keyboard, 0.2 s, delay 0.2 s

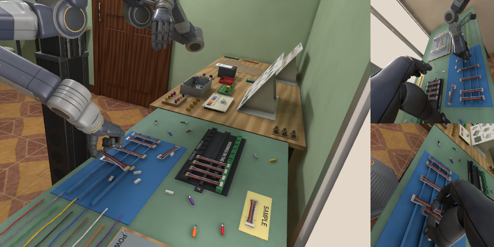R -179 431 625, 0 100 1, 44 -1 90, 3, tips 18 33 106, 19 58 108, 6 44 64, -10 42 58, -22 41 52. L -81 171 933, 1 97 -26, -6 26 96, 96, tips 15 12 123, 21 -106 124, 4 -106 125, -13 -107 122, -28 -104 102. Base. Camera 490, 5 44 90, 99 -12 0

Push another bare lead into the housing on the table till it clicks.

R> d38 r2 s23 e18 x3 thumb 1 2 -1 ring 0 1 -1
